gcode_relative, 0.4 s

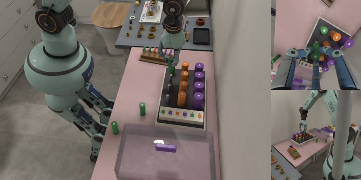R 471 -63 175, -1 0 -100, 100 -9 -1, 17, tips 0 -17 146, 13 7 146, -15 9 146. Base. Camera 499 -810 814, -17 65 -74, 98 18 -7

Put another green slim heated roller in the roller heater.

G91 G1 X2.7 Y0.8 Z-16.0 A-0.2 B0.5 C0.0 S2.2
